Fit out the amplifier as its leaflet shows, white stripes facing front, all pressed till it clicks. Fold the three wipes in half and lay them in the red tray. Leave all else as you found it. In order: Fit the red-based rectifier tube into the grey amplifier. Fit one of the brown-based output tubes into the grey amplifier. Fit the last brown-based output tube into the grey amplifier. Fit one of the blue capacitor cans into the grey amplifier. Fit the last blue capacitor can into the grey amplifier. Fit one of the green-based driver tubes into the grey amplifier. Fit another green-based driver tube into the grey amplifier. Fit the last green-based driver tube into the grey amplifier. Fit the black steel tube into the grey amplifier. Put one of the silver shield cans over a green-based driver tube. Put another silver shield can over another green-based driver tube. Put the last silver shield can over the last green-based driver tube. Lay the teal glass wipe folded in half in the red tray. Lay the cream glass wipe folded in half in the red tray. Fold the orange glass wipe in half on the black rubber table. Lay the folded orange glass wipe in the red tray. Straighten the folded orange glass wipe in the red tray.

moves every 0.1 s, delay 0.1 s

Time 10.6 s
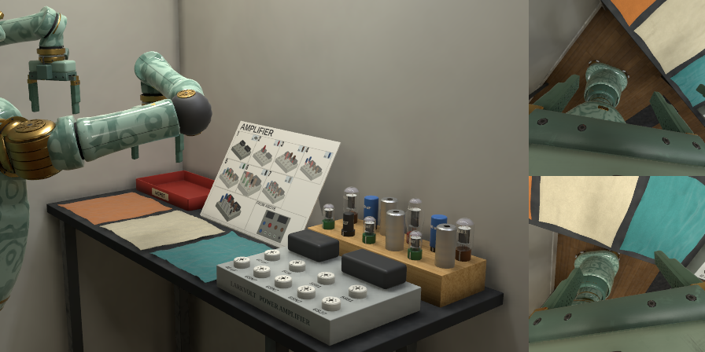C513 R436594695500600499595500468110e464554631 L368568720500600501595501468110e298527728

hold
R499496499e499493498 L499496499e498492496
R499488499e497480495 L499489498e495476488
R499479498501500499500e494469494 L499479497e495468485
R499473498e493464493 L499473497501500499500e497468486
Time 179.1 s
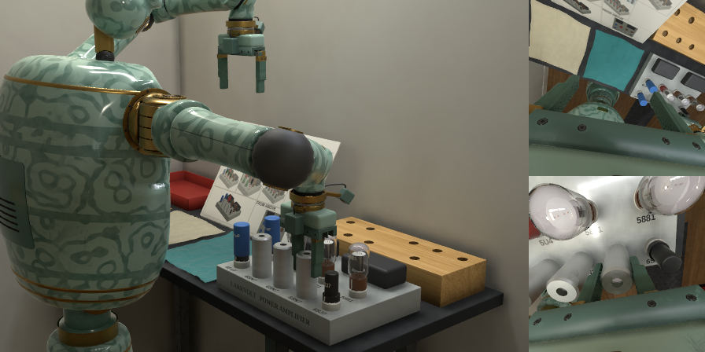C513 R523625586500600500564500423040e512553517 L489550691500600501574500433110e423505720

R500512499
R499513499
hold
hold
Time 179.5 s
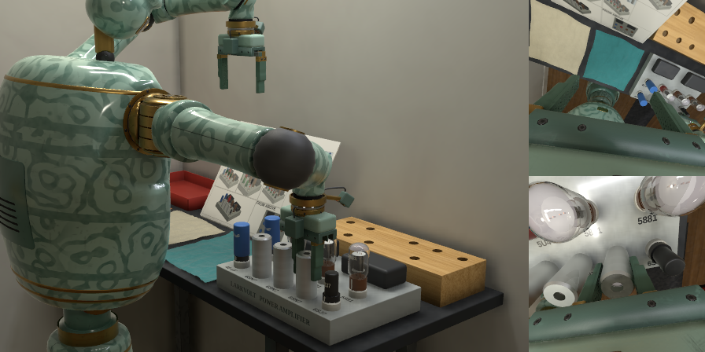C513 R523627586500600500564500423039e512553518 L489551691500600501574501433110e423505720

R500502499
R500499499500500500492
R500498499
R499496499
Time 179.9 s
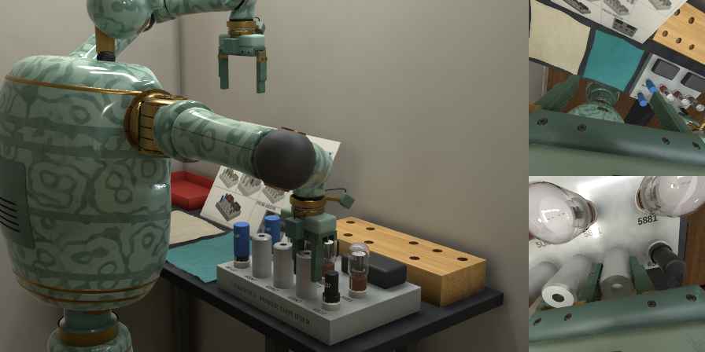C513 R523627586500600500564500423039e512553517 L490551691500600501574501433110e423505720

hold
hold
hold
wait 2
R500497500500501500490
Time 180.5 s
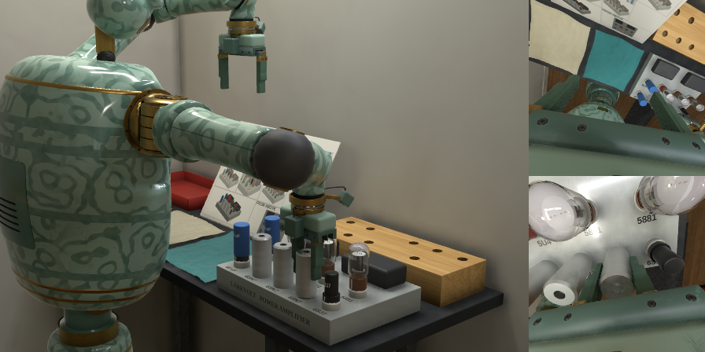C513 R523626586500600500564500423039e512553517 L489550691500600501574501433110e423505720

R500495500
R499493500
R499493500
R500493500
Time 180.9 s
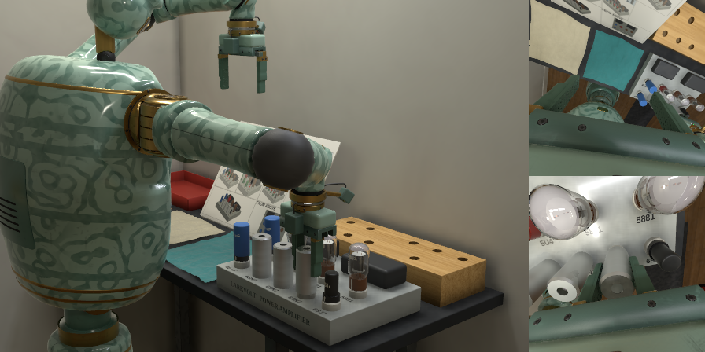C513 R523624586500600500563500422038e511553517 L489550691500600501574501433110e423505720

R500494500
R499496500
R499498500
hold
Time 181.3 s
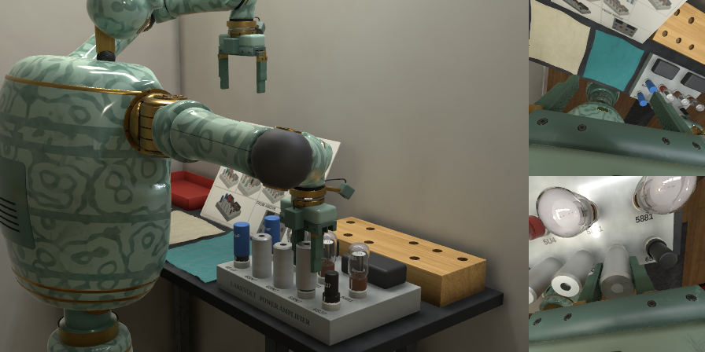C513 R523622586500600500563500423038e511553516 L489550691500600501574501433110e423505720

hold
R500502500
R500505500
R500507500
R500507500
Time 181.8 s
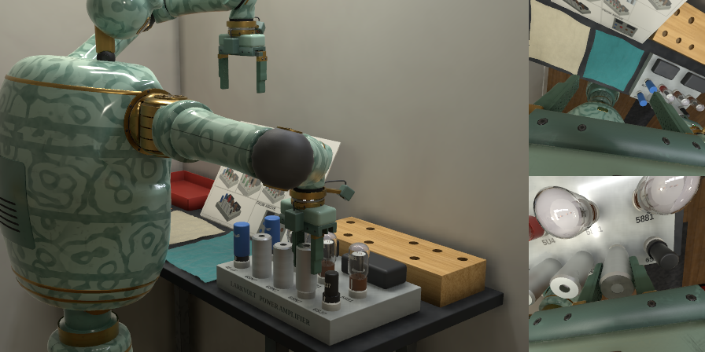C513 R523624586500600500563500423038e511553517 L489550691500600501574501433110e423505720

R500507500
R500507500
R500507500
R500506499
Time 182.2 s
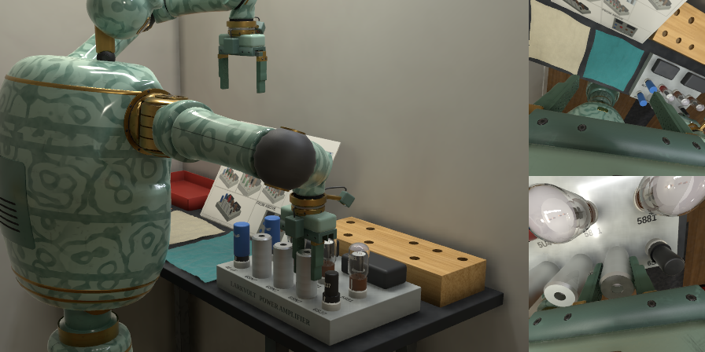C513 R523627586500600500563500423038e512553517 L489550691500600501574501433110e423505720

R499506499
R500509499
R500511499
R500513499
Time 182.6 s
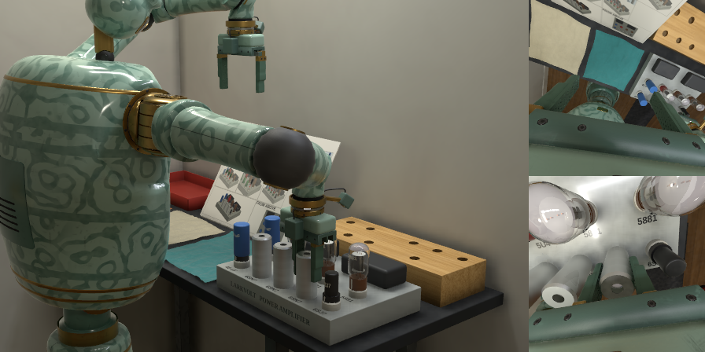C513 R523627586501600500563500423038e512553518 L489550691500600501574500433110e423505720

hold
hold
hold
R500509499 Le503507504
R500506499
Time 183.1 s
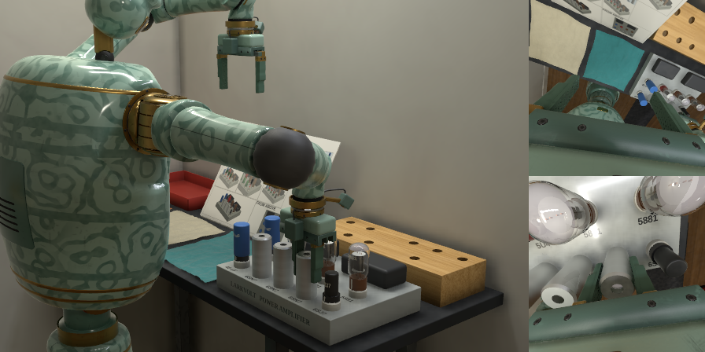C513 R523628586501600500563500423038e512553518 L489550691500600501574500433110e423505720

R500503499
R500500499
R500499499
R500498499
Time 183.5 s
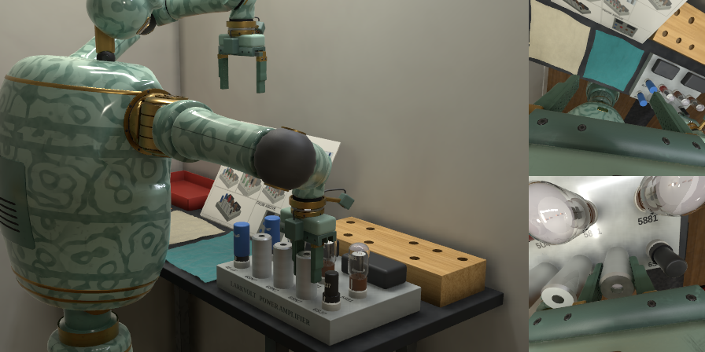C513 R523628586501600501563500423038e512553518 L489550691500600501574501433110e424507721

hold
hold
R500498499499500501512
hold
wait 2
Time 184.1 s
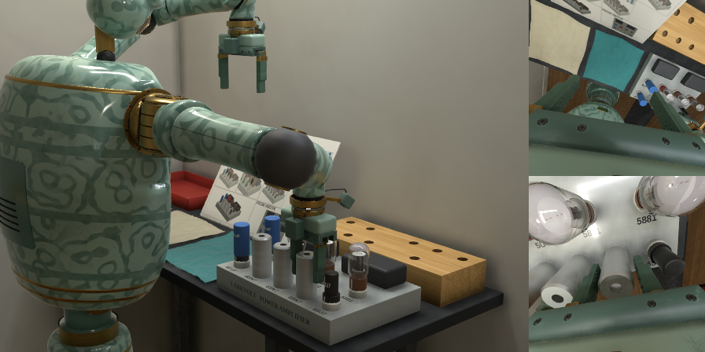C513 R523627586500600500563500423050e512553518 L489550691500600501574501433110e424507721

hold
hold
R500491500
R499481500
R499470500
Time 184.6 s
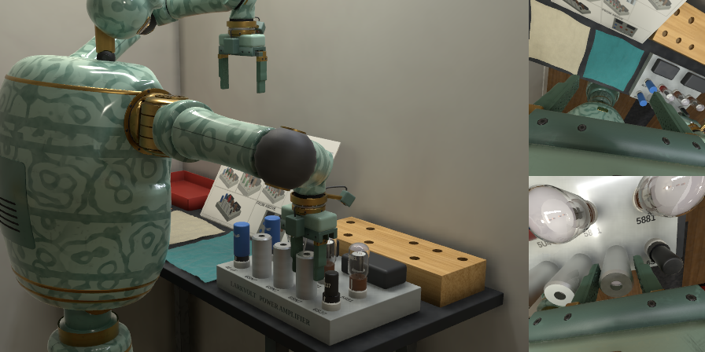C513 R523624586500600500563500423050e511553517 L489550691500600501574501433110e424507721

R499463500
R499457502
R498457504500499500500
R496468511500493500500
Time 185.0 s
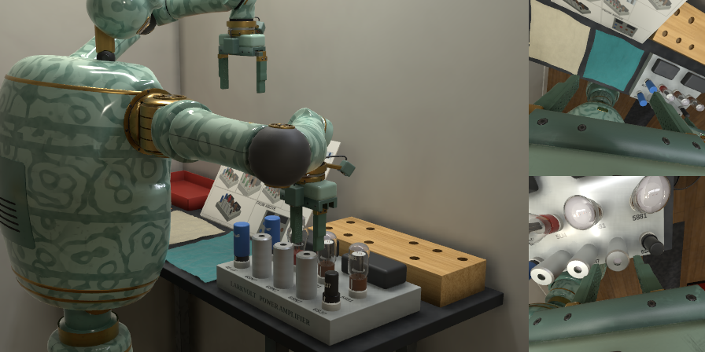C513 R523609586500600500563500423050e510551516 L489550691500600501574501433110e424507721

R493479519500488500500
R491490526500484501500
R490496530500483501500
R490498531500482500500
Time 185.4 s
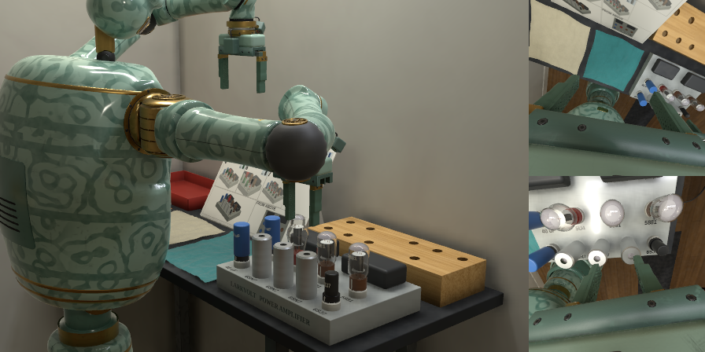C513 R520602595500600500576500435050e516550521 L489550691500600501574501433110e424507721

R489498531500483500500
R489498530500483500500
R489498530500483500500e522494535
R490498531500483500500e521496536
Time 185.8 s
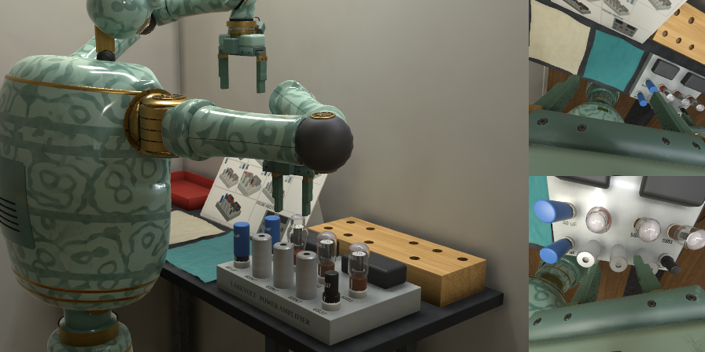C513 R516601607500600500590500456050e527550535 L489550691500600501574501433110e424507721

R490498531500483500500e519497535
R489499530500482500500
R490498530501483500500
R489499530501483500500
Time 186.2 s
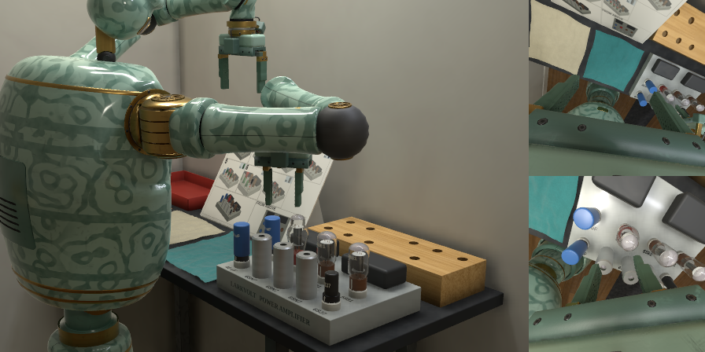C513 R511601622500600499599500483050e536549555 L489550691500600501574501433110e424507721

R489500530501483500500
R487502530500482500500
R485505529500483500500
R483507528500483500500
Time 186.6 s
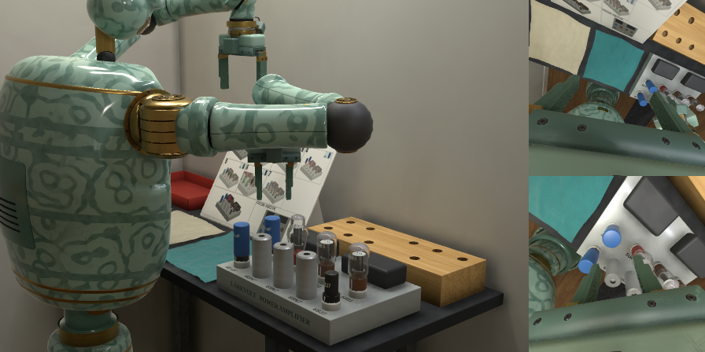C513 R507601633500600499600500505050e539549567 L489550691500600501574501433110e424507721

R482508527501483500500
R482508528501483500500
R482508528500483500500
R483508528500483500500
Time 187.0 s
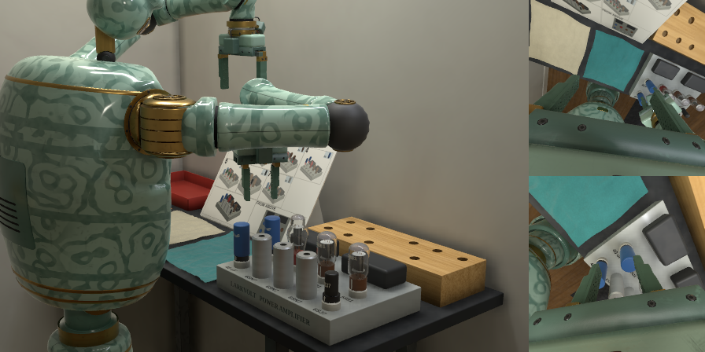C513 R499605646500600499594500533050e539553587 L489550691500600501574501433110e424507721

R483508528501483500500e493514534
R482509528501482500500e492516533
R483510527501483500500e490515532
R485516524500486500500e490518527
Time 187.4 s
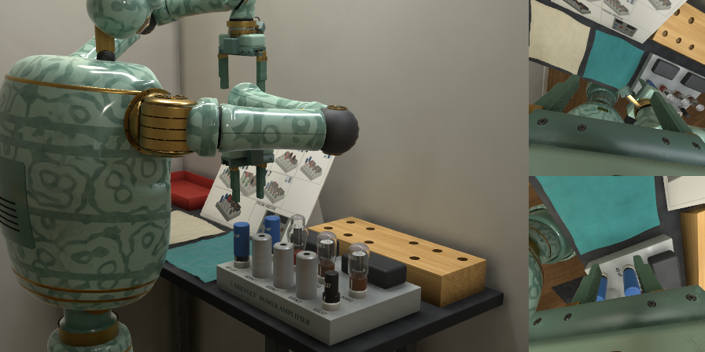C513 R491609657500600499583500555050e536558601 L489551691500600501574501433110e424507721

R488523519500489500500e490524520
R492532511501494500500
R496536505
R499531502
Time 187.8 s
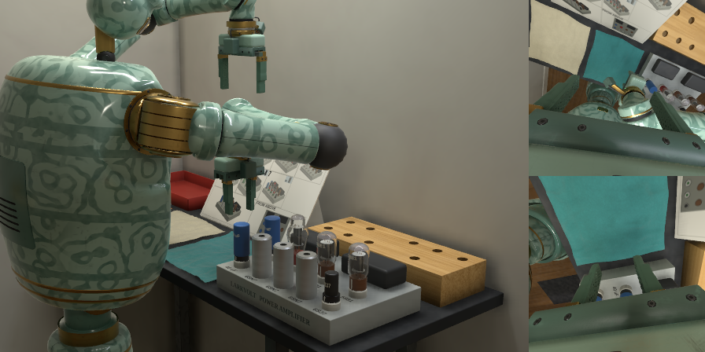C513 R488619663500600499577501564050e532566607 L489551691500600501574501433110e424507721

R499523501
R499513500
hold
hold
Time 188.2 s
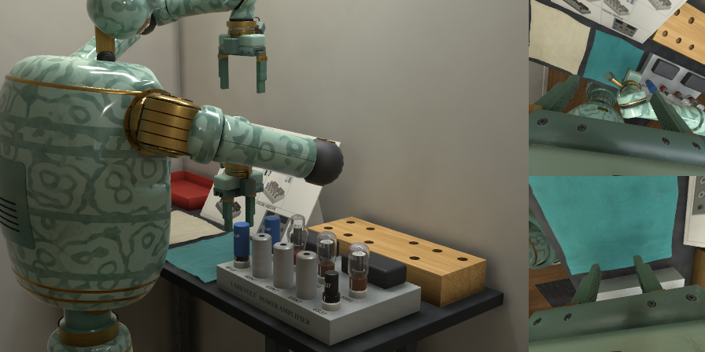C513 R487628663500600500577500563050e531574606 L489550691500600501574501433110e424507721

hold
L500501500
L500506501501502500500
L501515502502506500500e500501501
L501525505503511501500e501502501
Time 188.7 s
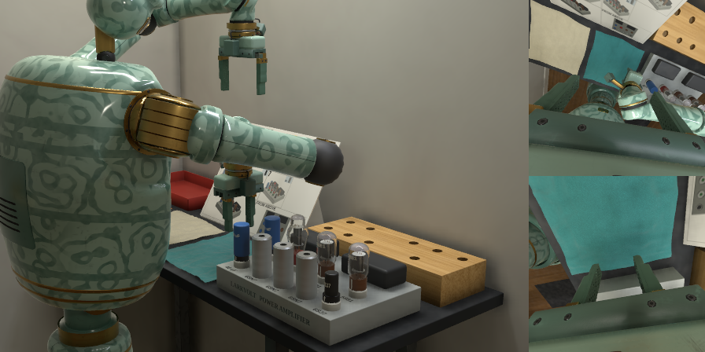C513 R487628663500600500577500563050e531574606 L490552691500600502573501432110e424507721

L501535507503516501500e502505503
L500547509504522502500e503509505
L498554510505526502500e501509506
L494561510505531502500e502510506
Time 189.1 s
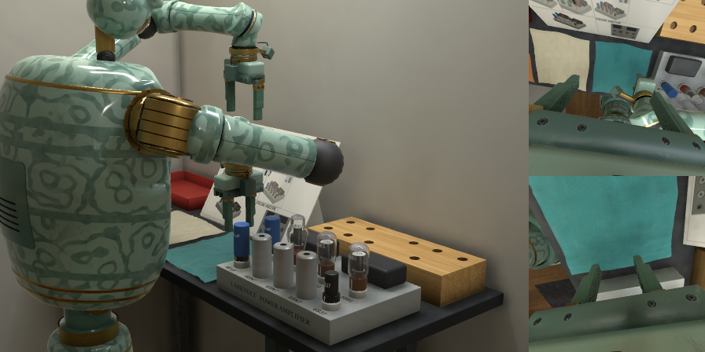C513 R487628663500600500577500563050e531574606 L490572695498600508548508413110e425510723

L490564509503535502500e502511507
L485565507502539502500e501511507
L480563504501541502500e501510506
L475561500499543503500e502512506
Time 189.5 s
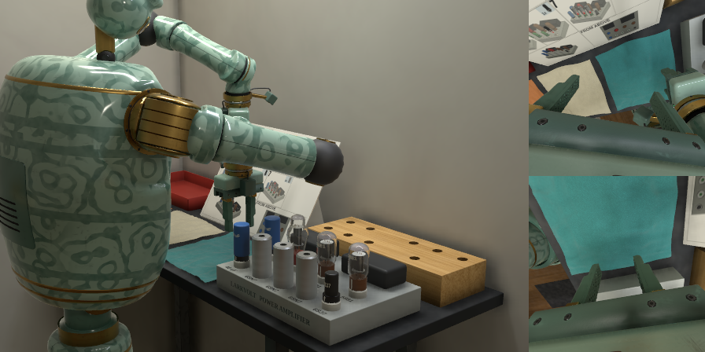C513 R487628663500600500577500563050e531574606 L485596698500599512503512401110e426514725

L471555497497542503500e501511506
L468549494496539503500e500510506
L469540492495535502500e500509505
L471531490495530502500e500507504
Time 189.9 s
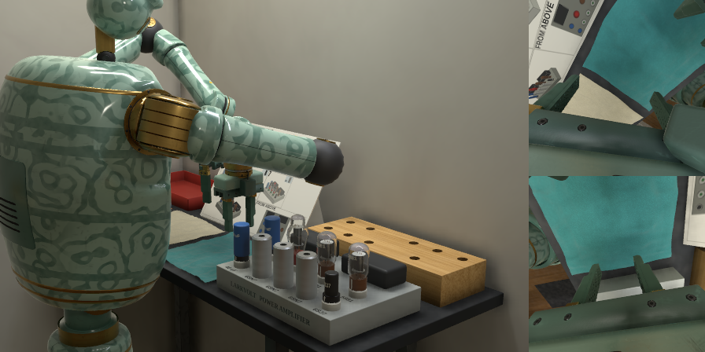C513 R487628663500600500577500563050e531574606 L473619696501600507447506415110e427519727

L476523491495524501500e500506503
L482515493496516501500e500504502
L490508496498509501500e500500501
hold
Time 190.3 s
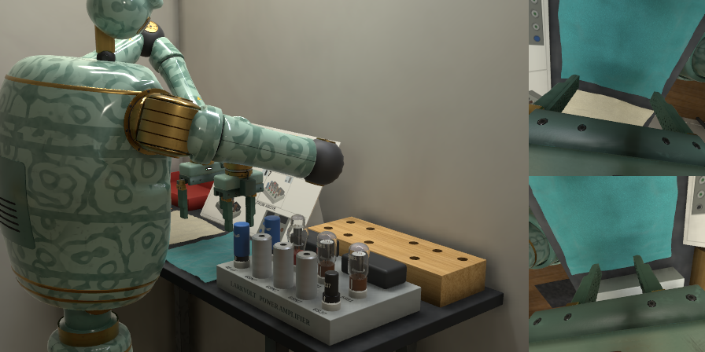C513 R487628663500600500577500563050e531574606 L464628693500600500424500436110e427521729

hold
hold
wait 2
Re501492503
Re504479505
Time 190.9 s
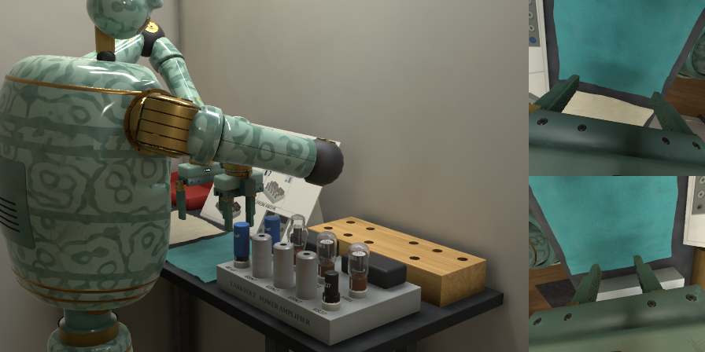C513 R487628663500600500577500563050e531574606 L464628693500600500423500437110e427521728

Re506467507
R500499500e504464508
R500499500e502465508
R500499500500500500500e500475506
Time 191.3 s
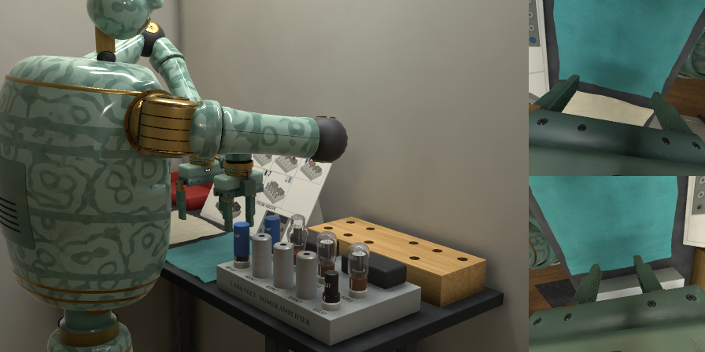C513 R487628663500600500577500563050e533560609 L464628693500600500423500437110e427521728

Re500490502
hold
hold
hold
R500503500500500500495 L500503500500500500460
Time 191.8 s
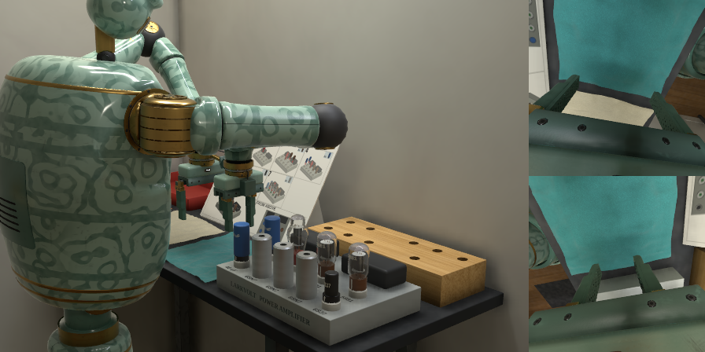C513 R487628663500600500577500563050e532557610 L464628693500600500423500437110e427521728

R500508499 L500507500500500500460e499512507
R499513499 L501513501499500500460e498520511
R499517499 L501517502499500499476e499525512
R499520500 L501520502e499530511
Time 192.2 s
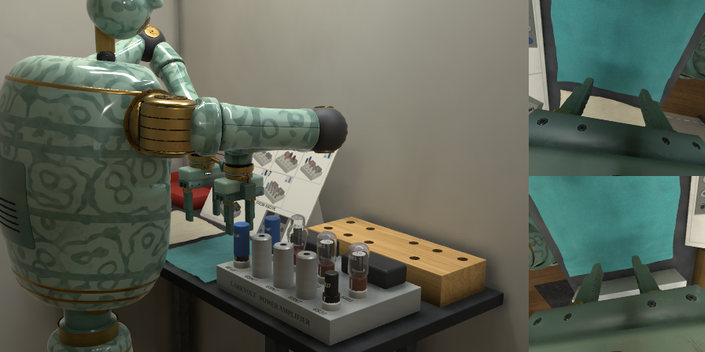C513 R487632663500600500577500563045e532561610 L464632693500600500423500437055e427528732

R499521500 L501521500e499531510
R499523499 L501523500e499533509
R500523500 L501522500e498531507
R499524499 L500523500e496533507
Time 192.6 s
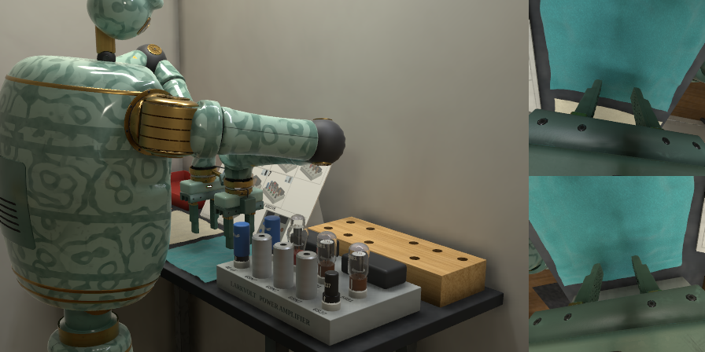C513 R487641663500600500577500563045e531568610 L464641693500600499423500437046e426542735

R500520500 L500520500e496529505
R499518499 L499517500e496525504
R500514500 L499513500e496519503
R500508500 L500508500e498512501
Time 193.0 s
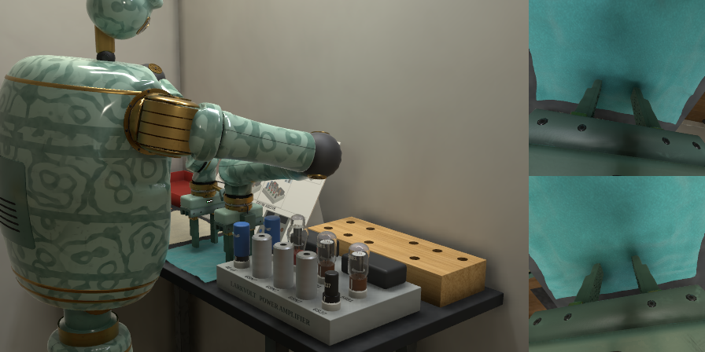C513 R487649663499600500577501563045e530572609 L464649693500600499423500437046e425550737

R500504499 L500504500e499507500
Le501502499
R500503499500500499500 L500501500
hold
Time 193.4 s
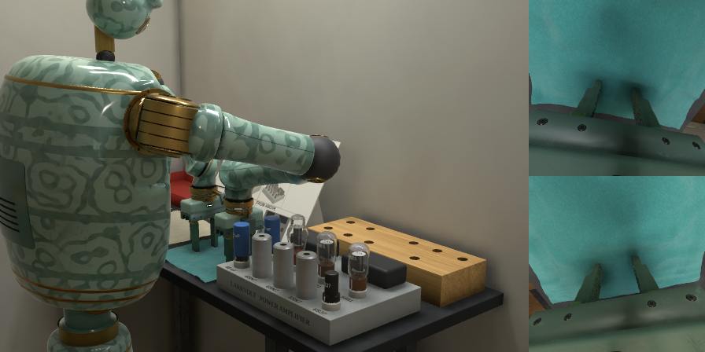C513 R487650663499600500577500563045e529573609 L464651693500600500423500437046e424553737

hold
R500502499500500500497 L500501500500500500497
R500501499
R501501500500500499497
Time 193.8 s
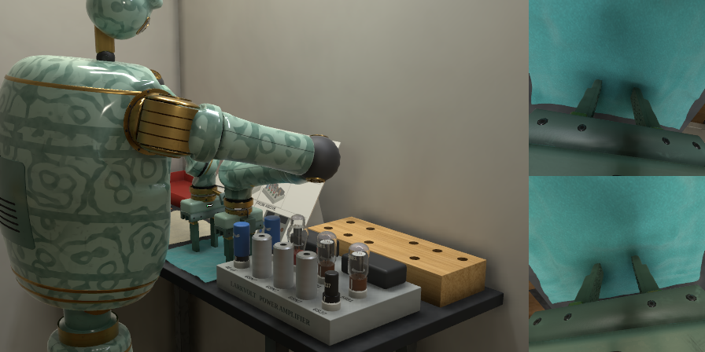C513 R487650663499600500577501564042e529573609 L464651693501600500423500437044e424553737

L500501499500500500497
R501501500500500499497
L500501499500500500497
R501501500501500500497
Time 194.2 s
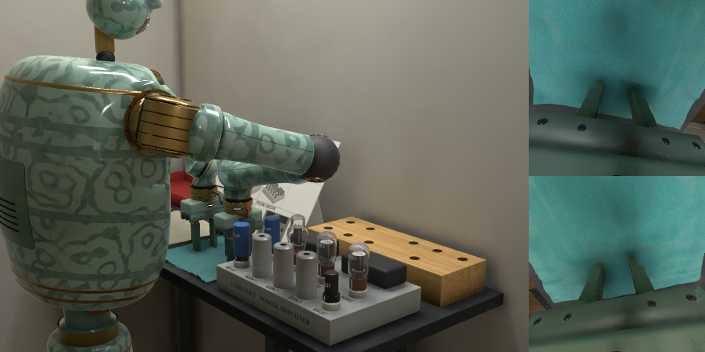C513 R487650663500600500577500564037e529573610 L464651693501600500423501436041e424553737

L500501500500500500497
R501501500500501499497
L500501500500500500497
R501501501500500499497
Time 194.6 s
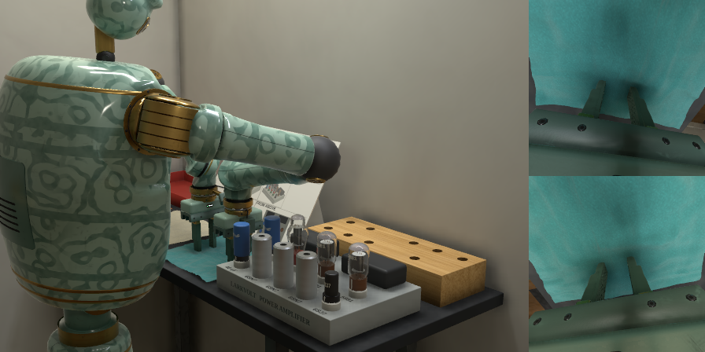C513 R487650663500600500577500563032e529573610 L464651693500600500423500436033e425553737

L500501500499500500497
R502501500500500500497
L499501499500500500497
R501501500501500500497
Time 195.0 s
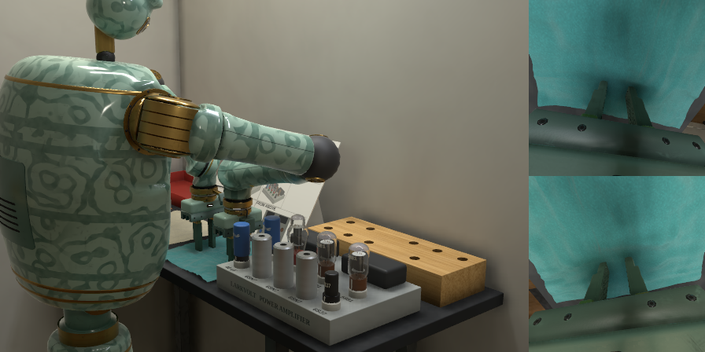C513 R487650663500600499577501564026e529573610 L465651693500600500423500436030e424553737

L499501499500500500497
R501501500500501499497
L500501500500500500497
R501501500500500499497
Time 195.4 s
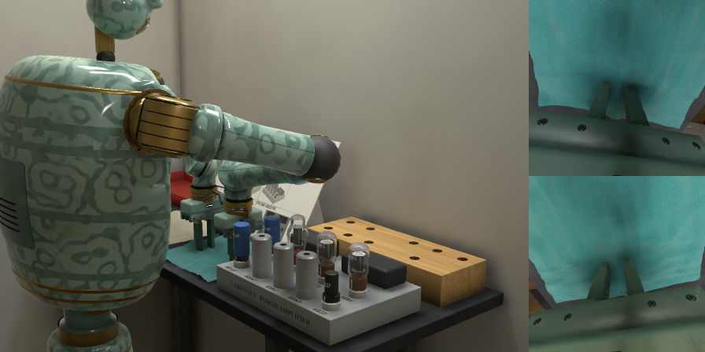C513 R487650663500600500577500563021e529573610 L464651693501600500423501436022e425553737

L500501500500500500497
R501501500500500500497
L500501500499500500497
R501501500500500500497
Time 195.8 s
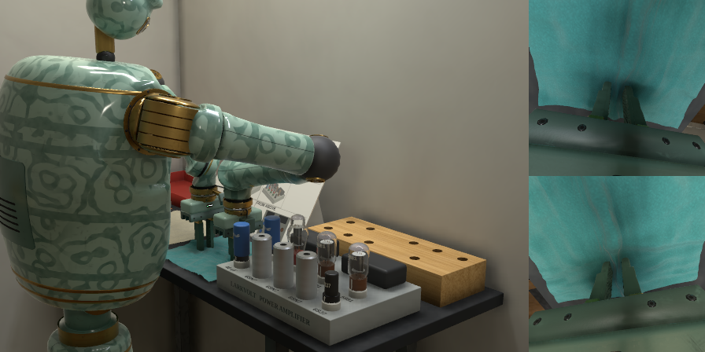C513 R487650663500600500577500564016e529573609 L464651693500600500423501436019e425553737

L500501500500500500497
R501501500500500500496 L500501500500500500495
L499501500500500500496
R500501499500500499497 L500501500500500500497
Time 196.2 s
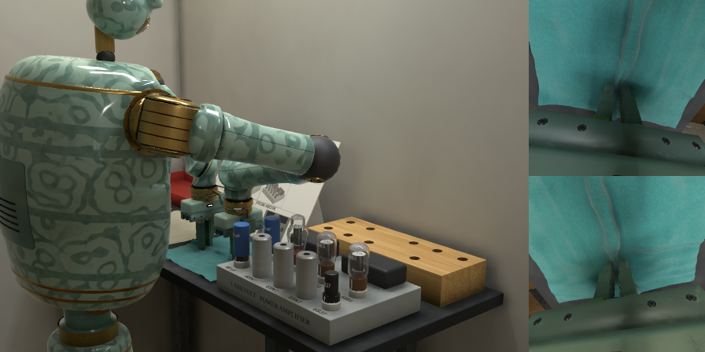C513 R487650663500600500577500564008e529573609 L464651693500600500423500436010e424553737

L500501500500500500497
R500501499500500500497
L499501500500500500497
hold
